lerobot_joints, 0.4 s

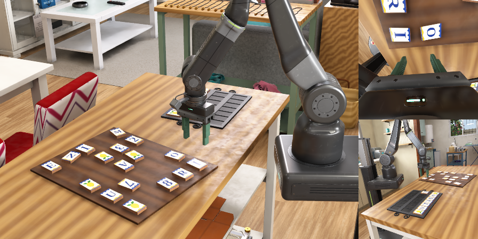R joints 1 35 112 -1 33 125, 419 -70 67, 0 -1 -100, 82 -57 0, 64. Torso joints 456. Camera 353 1395 834, 7 -90 -43, -100 -7 -2
{"j1.pos": 0.5, "j2.pos": 34.6, "j3.pos": 112.1, "j4.pos": -0.9, "j5.pos": 33.5, "j6.pos": 124.6, "grip.pos": 58, "t1.pos": 456.5}

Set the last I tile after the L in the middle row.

{"j1.pos": -9.8, "j2.pos": 36.4, "j3.pos": 114.0, "j4.pos": -0.6, "j5.pos": 29.8, "j6.pos": 138.9, "grip.pos": 58, "t1.pos": 456.4}
